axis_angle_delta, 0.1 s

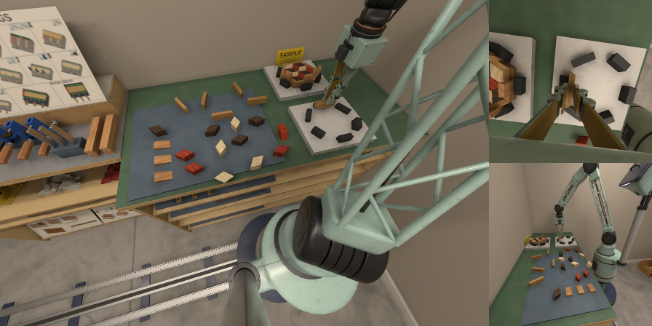R 525 -316 94, 0 0 -100, -100 1 0, 15. Base. Head -15 61. Camera 44 193 574, 47 -12 -87, -25 -97 0

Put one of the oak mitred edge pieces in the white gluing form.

position: 0.1 0.0 -1.2; rotation: -0.81 0.46 0.37 0.1; gripper: 1.0
